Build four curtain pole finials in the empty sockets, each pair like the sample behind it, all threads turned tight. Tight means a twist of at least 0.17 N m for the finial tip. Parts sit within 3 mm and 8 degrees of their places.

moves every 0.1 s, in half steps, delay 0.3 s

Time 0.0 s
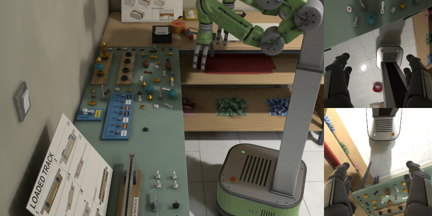C533 R580700714500600500463500407126t518426647i518574647m482574647r482426647e651666720 L547700649500600500537500593126t518574647i518426647m482426647r482574647e615666624

hold
R502500500t500506500i500494500m500494500r500506500 L490500502
Rt500512500i500489500m500489500r500511500 L473502508
Ri500489500m500489500r500511500 L446502516500498502500
Rt500509499i500489499m500489499r500511499 L421500524
Rt500506500i500489500m500489500r500511500 L404496528500496500500
Rt500505500i500489500m500489500r500511500 L398496527
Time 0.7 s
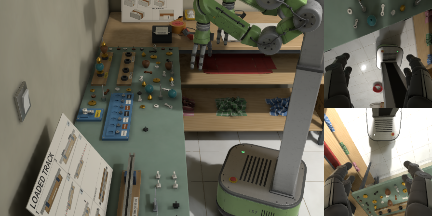C533 R580700714500600500463500407111t518437647i518564647m482564647r482436647e651666720 L542701651500600500536500593126t518574647i518426647m482426647r482574647e609666627

Rt500506500i500488500m500488500r500512500 L408496511500494502500
Rt500507500i500489500m500489500r500511500 L429496485500488502500
Rt500508500i500489500m500489500r500511500 L450496450500480502500
Rt500508500i500488500m500488500r500512500 L467498417500474502500
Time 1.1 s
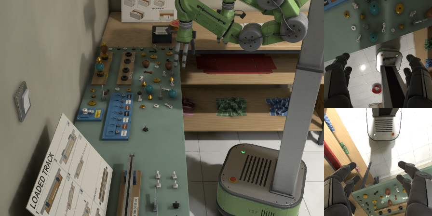C533 R579700714500600500463500407091t518444647i518551647m482551647r482449647e651666720 L522701656501600499534500594126t518574647i518426647m482426647r482574647e590664633

Rt500508500i500488500m500488500r500512500 L480500396500468502500
Rt500509500i500488500m500488500r500512500 L487498388500466502500
Rt500509500i500495500m500495500r500505500 L493498387498464502500
Rt500510500i500495500m500495500r500505500 L499498387498466502500
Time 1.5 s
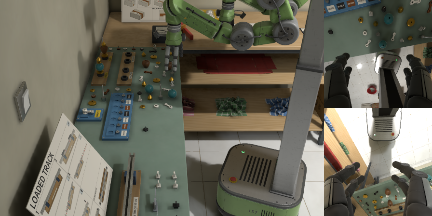C533 R580700714500600500463500407068t518453647i518538647m482538647r482462647e651666720 L513701641501600500516500599126t518574647i518426647m482426647r482574647e585664631

Rt500512500i500496500m500496500r500504500 L507498388498466500500
Rt500503500i500493499m500493499r500507499 L516498390498466500500
Rt500514497i500476493m500476493r500524493 L522498390498464500500
Rt500504500i500499500m500499500r500501500 L531498391498466500500
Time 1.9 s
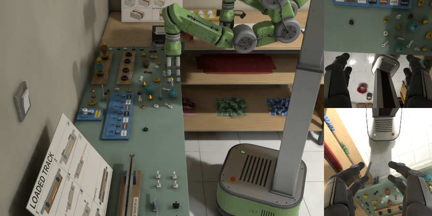C533 R580700714500600500463500407049t518465647i518530647m482530647r482470647e651666720 L513701617500600501491499600126t518574647i518426647m482426647r482574647e584664625

Rt500510498i500491498m500491498r500509498 L537498393498466500500
Rt500498501i500512503m500512503r500488503 L542498396498466500500
L549500399498466498500
L556500401498466498500
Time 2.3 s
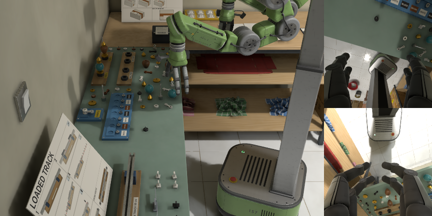C533 R580700714500600500463500407030t518474646i518520645m482520645r482480645e651666720 L518700594500600501466499594126t518574647i518426647m482426647r482574647e586664620

L563498406498466498500
Ri500501500m500501500r500499500 L567498409498464500500
L573498414500464500500
L578498421500466498500
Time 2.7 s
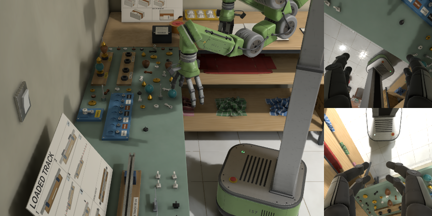C533 R580700714500600500463500407039t518473646i518528647m482528647r482472647e651666720 L529701574500600501444500583126t518574647i518426647m482426647r482574647e588664615

L586498427498466498500
L592500434498466498500
L595498441498466498500
L599498447500466498500
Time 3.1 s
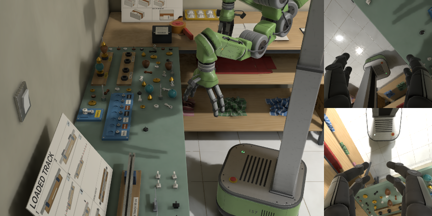C533 R580700714500600500463500407039t518473646i518528647m482528647r482472647e651666720 L545701556500600501425499566126t518574647i518426647m482426647r482574647e592663611

L600498453500466500500
L598500461500468500500
L584500473498472498500
L562500482500480498500
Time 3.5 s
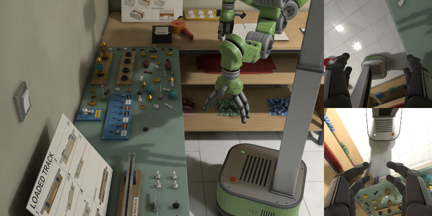C533 R580700714500600500463500407039t518473646i518528647m482528647r482472647e651666720 L565700544499600501411499545126t518574647i518426647m482426647r482574647e597663609

L535498492500488498500
L514498497
hold
hold
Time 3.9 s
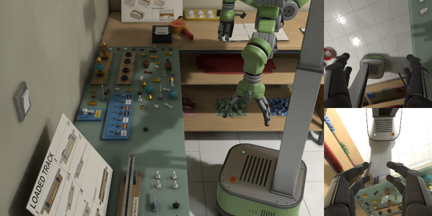C533 R580700714500600500463500407039t518473646i518528647m482528647r482472647e651666720 L579700540499600501405499531126t518574647i518426647m482426647r482574647e600663609

L500498502
hold
hold
hold
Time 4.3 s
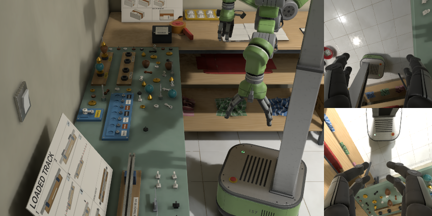C533 R580700714500600500463500407039t518473646i518528647m482528647r482472647e651666720 L579700540500600500405500530126t518574647i518426647m482426647r482574647e600663609

R501500504
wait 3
B503500502
B509499506
B519499512
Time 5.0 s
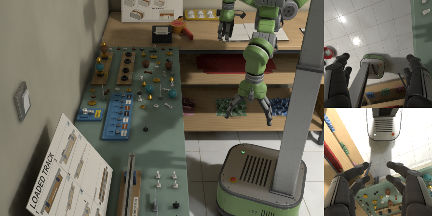C533 R580700714500600500463500407039t518473646i518528647m482528647r482472647e651666720 L579700540500600500405500530126t518574647i518426647m482426647r482574647e600663609

B529498519
R493502506 B539498525
B546498529
B553498533
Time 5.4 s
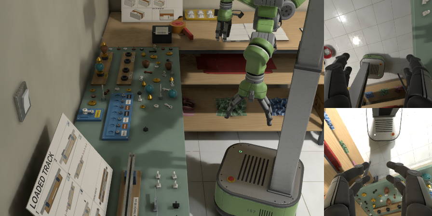C533 R573700715499600500466500406039t518473646i518528647m482528647r482472647e643666723 L578700540499600500404499527126t518574647i518426647m482426647r482574647e596663610

R498500500 B557498537
B561498540
B563498541
B564498541
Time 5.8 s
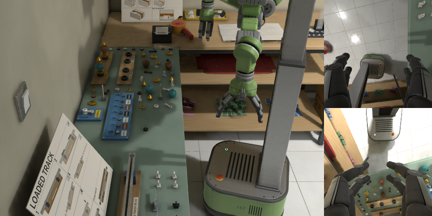C533 R548700717500600500475500403039t518473646i518528647m482528647r482472647e618666732 L569700543500600500402500518126t518574647i518426647m482426647r482574647e582663615

B563498541
B560498539
B557498537
B551498533
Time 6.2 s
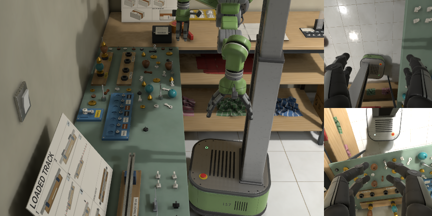C533 R518700715500600500487500401039t518473646i518528647m482528647r482472647e586665738 L560700545500600500400500506126t518574647i518426647m482426647r482574647e564663618

B544498528
B535498523
B527499517
B517499511
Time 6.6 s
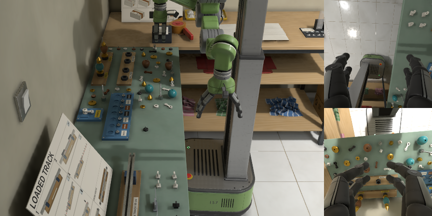C533 R493700711500600500497500400039t518473646i518528647m482528647r482472647e559665741 L551700546500600500400500496126t518574647i518426647m482426647r482574647e549663618

B508500505
hold
hold
hold
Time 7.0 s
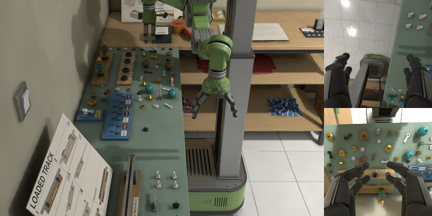C533 R484700709500600500501500400039t518473646i518528647m482528647r482472647e549665741 L548700546500600500400500493126t518574647i518426647m482426647r482574647e543663618

hold
hold
E495505
E482521
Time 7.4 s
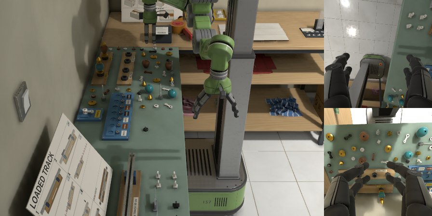C533 R486700708500600500501500400039t518473646i518528647m482528647r482472647e549665741 L550700546500600500400500493126t518574647i518426647m482426647r482574647e543663618

E468538
E464543
E473531
hold
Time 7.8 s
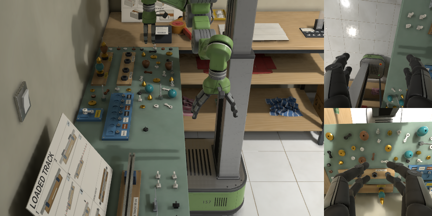C533 R485700709500600500501500400039t518473646i518528647m482528647r482472647e549665741 L549700546500600500400500493126t518574647i518426647m482426647r482574647e543663618

hold
hold
hold
hold
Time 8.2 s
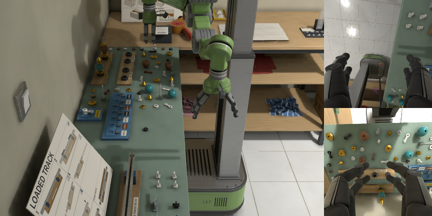C533 R485700709500600500501500400039t518473646i518528647m482528647r482472647e549665741 L549700546500600500400500493126t518574647i518426647m482426647r482574647e543663618

hold
R486502512500508500500t500503500i500496500m500496500r500504500
R470506524500520500500t500509500i500491500m500491500r500509500
R448512538500534500500t500503500i500495499m500495499r500505499
R430516551500546500500t500514496i500480493m500480493r500520493
R420518561500554500500t500502500i500497500m500497500r500503500
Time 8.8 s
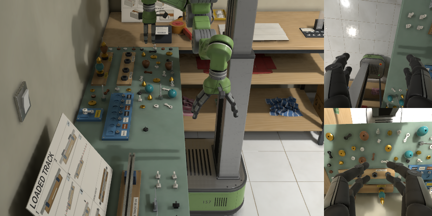C533 R483701710500600500497500400036t518474646i518526647m482526647r482474647e548666739 L549700546500600500400500493126t518574647i518426647m482426647r482574647e543663618

R417518567500556502500t500503501i500498502m500498502r500502502
R417518571500558502500t500504500i500495500m500495500r500505500
R417518575502560502500t500517493i500476489m500476489r500524489e432510499
R421518577502560502500t500500501i500501501m500501501r500499501e434500507
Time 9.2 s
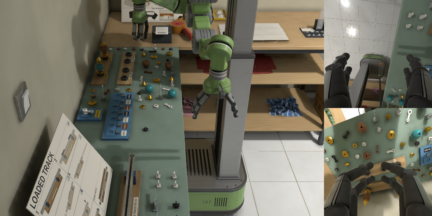C533 R469704720501600500464500407014t518484645i518514644m482514644r482486644e537670736 L549700546500600500400500493126t518574647i518426647m482426647r482574647e543663618

R425518579502558502500e436494512
R427520581500558502500i500513505m500511504r500489504e436496517
R427518583500560502500t500496501
R431520585502560502500
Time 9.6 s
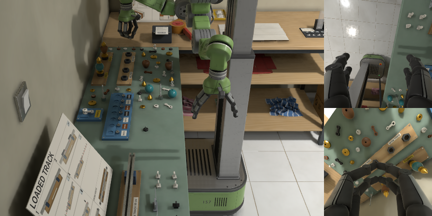C533 R452708736501600500429501430002t518489644i518507643m482508644r482492644e522670737 L549700546500600500400500493126t518574647i518426647m482426647r482574647e543663618

R433518585502560504500
R437520588502560504500
R439522590502558502500
R443526592502558502500
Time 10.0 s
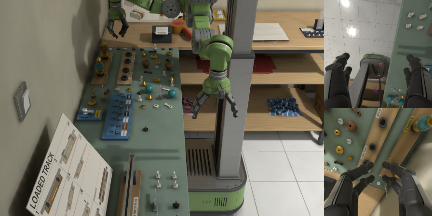C533 R437713753502600499406501466018t518483647i518517647m482517646r482483646e508671743 L549700546500600500400500493126t518574647i518426647m482426647r482574647e543663618

R447528592502558502500
R453528590502554504500
R457526582502548504500
R468520564502540502500
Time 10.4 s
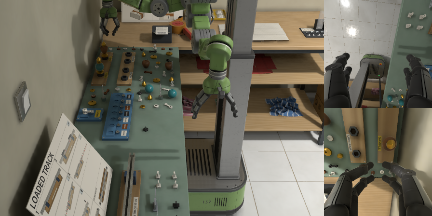C533 R425718772501600500400501507019t518483647i518517647m482517646r482483646e494671751 L549700546500600500400500493126t518574647i518426647m482426647r482574647e543663618

R480514544500528502500
R490506522
R498500508502504502500
hold
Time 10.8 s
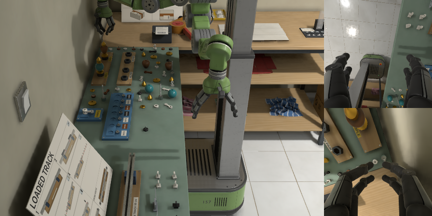C533 R416723787501600500408501538019t518483647i518517647m482517646r482483646e486669759 L549700546500600500400500493126t518574647i518426647m482426647r482574647e543663618

hold
R500500496500488502500
R500500494500476500500i500502500
R500500492500458500500
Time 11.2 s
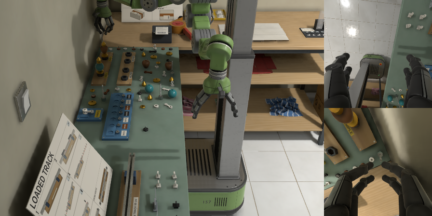C533 R416724789500600500409500542017t518483647i518516646m482517646r482483646e486669759 L549700546500600500400500493126t518574647i518426647m482426647r482574647e543663618

R498498490500444500500
R500500488500436500500i500503501
R500498490500432500500
R502500490500430498500
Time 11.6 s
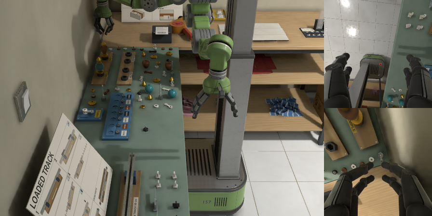C533 R416724788500600500402500522017t518483647i518516646m482517646r482483646e487669759 L549700546500600500400500493126t518574647i518426647m482426647r482574647e543663618

R500500488500430500500i500499500
R500500488500432500500
R498500488500432500500m500503501
R498500488500434498500m500504501
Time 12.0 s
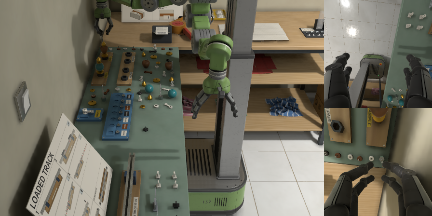C533 R416724786500600500404500473020t518483647i518518647m482515646r482483646e487668758 L549700546500600500400500493126t518574647i518426647m482426647r482574647e543663618

R498498488500438498500
R500498492500450500500
R502500494500466500500
R504500498500482500500m500500499
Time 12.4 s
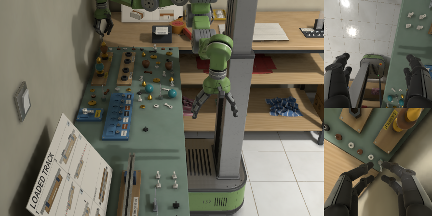C533 R415724784500600500427500432019t518483647i518517647m482516647r482483646e487667757 L549700546500600500400500493126t518574647i518426647m482426647r482574647e543663618

Rm500499500
hold
hold
hold
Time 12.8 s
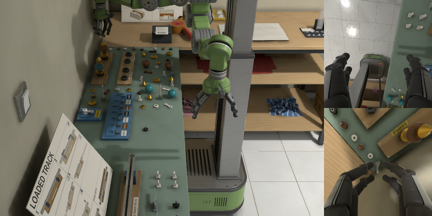C533 R415724783500600500444500417018t518483647i518517647m482518647r482483646e487667756 L549700546500600500400500493126t518574647i518426647m482426647r482574647e543663618

R502498500
R504498500
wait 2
R502498500
hold
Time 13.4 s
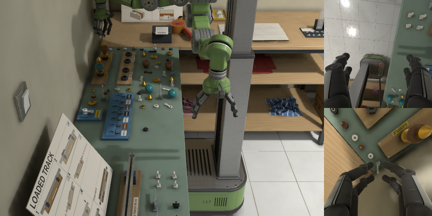C533 R415724783500600500443500418018t518483647i518517647m482517647r482483646e487667756 L549700546500600500400500493126t518574647i518426647m482426647r482574647e543663618

hold
R502506500500494500500
R504518502500486500500
R506536504500476500500
R506552504500472500500
R504570502500480500500e502512500
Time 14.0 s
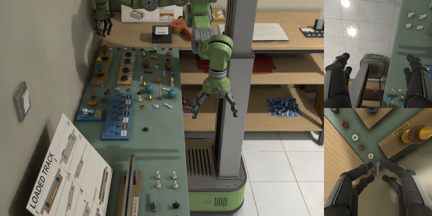C533 R415726783500600500447500415018t518483647i518517647m482517647r482483646e487667756 L549700546500600500400500493126t518574647i518426647m482426647r482574647e543663618

R502574502500490502500
R502562502500496502500
R502540502
R502518500
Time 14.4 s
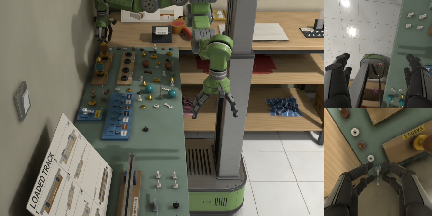C533 R416739783501600500460500408018t518483647i518517647m482517647r482483646e487670757 L549700546500600500400500493126t518574647i518426647m482426647r482574647e543663618

hold
R502498500
Rt500503500i500496500m500497500r500502500
Rt500505500i500494500m500494500r500505500
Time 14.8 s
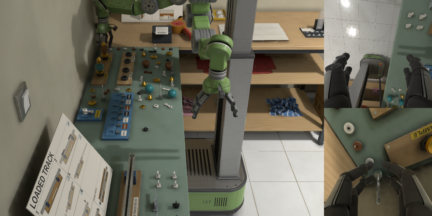C533 R416745784500600500460500408018t518483647i518517647m482517647r482483646e487671757 L549700546500600500400500493126t518574647i518426647m482426647r482574647e543663618

Rt500505500
Rt500505500i500494500m500494500r500505500
Rt500505500i500494500m500494500r500505500
Rt500505500i500494500m500499500r500500501
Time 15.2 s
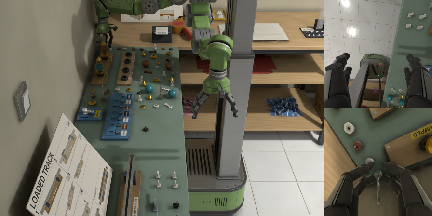C533 R416745784500600500460500408010t518487647i518513647m482513647r482486646e487671757 L549700546500600500400500493126t518574647i518426647m482426647r482574647e543663618

Rt500505500i500494500m500499499r500500499
Rt500501500i500498499m500495498r500504499
R502500500t500503498i500494497m500490497r500509497
Rt500507496i500489494m500485494r500514495
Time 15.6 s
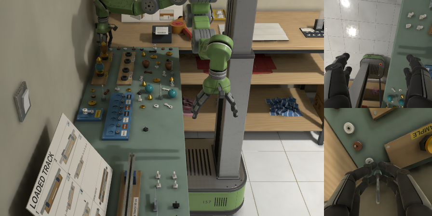C533 R416745783500600500460500408000t518493647i518507648m482511647r482487647e487671757 L549700546500600500400500493126t518574647i518426647m482426647r482574647e543663618

Rt500508496i500487493m500483493r500516493
Rt500502499i500496498m500492497r500508497
hold
R502498500t500501499i500497499
R502486500
R500472500
R500452502500502500500i500497498
R500440502500504500500
R500444502500504500500
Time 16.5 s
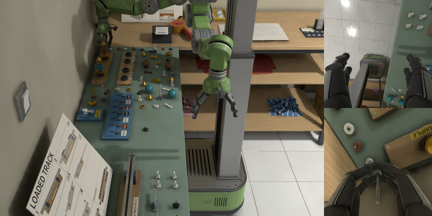C533 R416743783500600500461500408000t518492646i518505646m482511648r482487648e488671757 L549700546500600500400500493126t518574647i518426647m482426647r482574647e543663618

R500462500500504500500
R500480500i500497499
hold
hold
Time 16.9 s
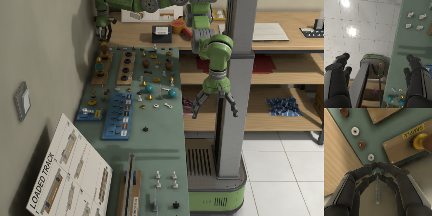C533 R416733784500600500458500409000t518492646i518506646m482511648r482487648e488669757 L549700546500600500400500493126t518574647i518426647m482426647r482574647e543663618

hold
Ri500496499 B499501500
B492505500
B480512500
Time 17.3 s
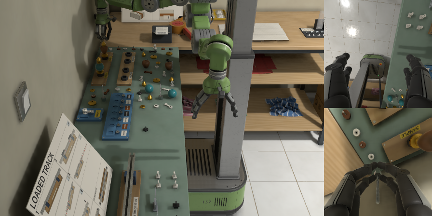C533 R415731784500600500458500409000t518492646i518506646m482511648r482487648e488668757 L549700546500600500400500493126t518574647i518426647m482426647r482574647e543663618

B466520500
R512488494 B457526500
B453529500
B457527500
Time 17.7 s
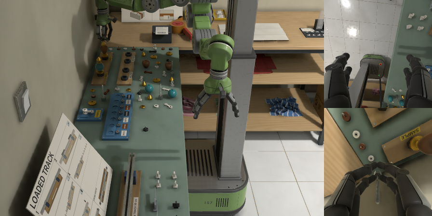C533 R419733781501600499458500409000t518492646i518505646m482511648r482487648e496669752 L553700544501600500400501493126t518574647i518426647m482426647r482574647e551663614

B466521500
B479513500
hold
hold
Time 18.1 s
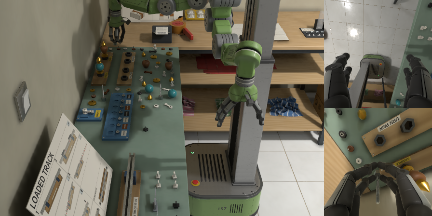C533 R441730768499600500458500409000t518492646i518505646m482511648r482487648e513668741 L575701531499600500400499493126t518574647i518426647m482426647r482574647e569663603

hold
hold
hold
hold
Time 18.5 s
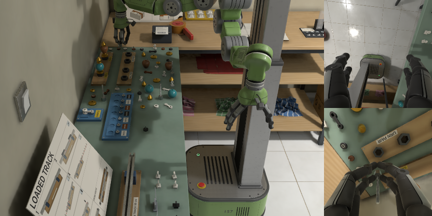C533 R443731767500600500458500409000t518492646i518505646m482511648r482487648e515668740 L576700530500600500400500493126t518574647i518426647m482426647r482574647e570663602

hold
hold
hold
hold
